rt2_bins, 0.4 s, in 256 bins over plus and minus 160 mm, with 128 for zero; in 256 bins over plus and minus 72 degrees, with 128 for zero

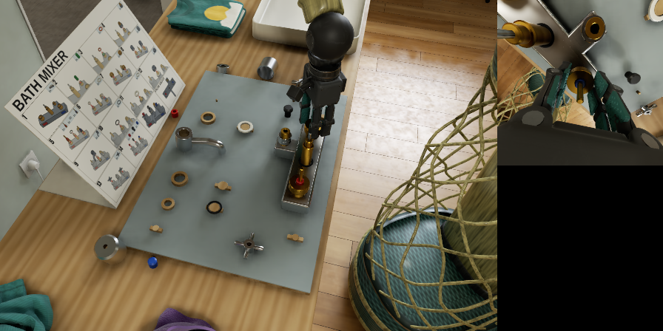R 496 -167 86, -1 -1 -100, 1 -100 1, 40. Camera 845 462 797, -18 -60 -78, -96 29 0

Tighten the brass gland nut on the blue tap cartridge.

0 128 128 128 128 128 44 187
